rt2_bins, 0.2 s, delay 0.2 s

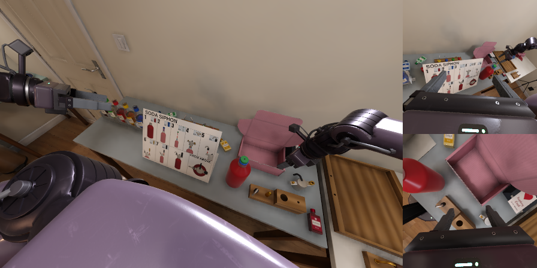R 520 -145 215, 14 13 -98, 90 -43 7, 75. L 252 443 475, 71 -47 -53, -33 -88 33, 110. Base. Camera 119 40 726, 54 30 -79, 49 -87 0

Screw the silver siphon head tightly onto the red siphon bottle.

0 136 94 102 119 136 143 82 128 128 128 128 128 128 0 128 128 128
